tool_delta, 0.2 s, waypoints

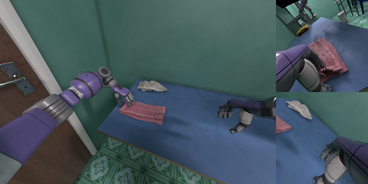R 340 297 218, -1 100 0, 12 0 99, 50, tips 15 14 125, 21 79 125, 4 79 125, -13 80 122. L -80 400 427, 16 98 -6, -92 17 34, 44, tips 14 -14 124, 21 -73 125, 4 -73 125, -12 -71 122. Base. Head 14 36. Camera 1201, 0 58 81, 100 0 0

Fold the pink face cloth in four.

R500501500500500500501t500500500i500500500m500500500r500500500 L500497507505501500481t502483497i500506499m500503499r500502500 B500500500 E501500
